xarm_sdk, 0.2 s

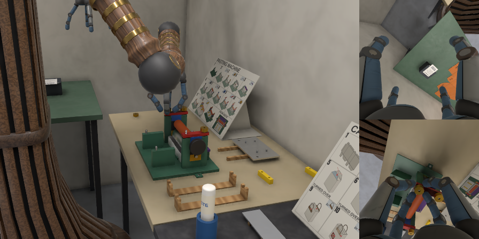R 422 -73 156, -1 0 -100, 94 -34 0, 33, tips 0 -26 179, 27 0 179, 0 27 178, -27 0 178. L 204 661 382, 0 0 -100, 0 -100 0, 195, tips 0 110 179, 110 0 179, 0 -110 179, -110 0 179. Base. Camera 51 -1338 605, 30 89 -35, 95 -31 2
right.set_servo_cartesian([421.9, -72.8, 155.5, -179.7, 0.2, 70.1])
right.set_gripper_position(145)
right.move_thumb(0.0, -26.1, 178.9)
right.move_index(26.8, -0.3, 178.8)
right.move_middle(0.3, 26.7, 178.2)
right.move_ring(-26.9, 0.4, 178.3)
left.set_servo_cartesian([203.9, 661.0, 382.2, 179.9, 0.1, 0.0])
left.set_gripper_position(850)
left.move_thumb(0.0, 109.7, 178.9)
left.move_index(109.7, 0.0, 178.9)
left.move_middle(0.0, -109.8, 178.8)
left.move_ring(-109.8, 0.0, 178.8)
base.move(0.0, 0.0, 0.0)

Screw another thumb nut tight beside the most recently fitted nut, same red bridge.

right.set_servo_cartesian([421.8, -73.7, 158.0, -179.7, 0.2, 70.1])
right.set_gripper_position(157)
right.move_thumb(0.0, -27.2, 178.9)
right.move_index(26.5, -1.0, 178.9)
right.move_middle(-0.3, 28.0, 178.8)
right.move_ring(-26.8, 0.8, 178.5)
left.set_servo_cartesian([203.9, 660.9, 382.3, 179.9, 0.2, 0.0])
base.move(-0.1, -0.1, 0.0)
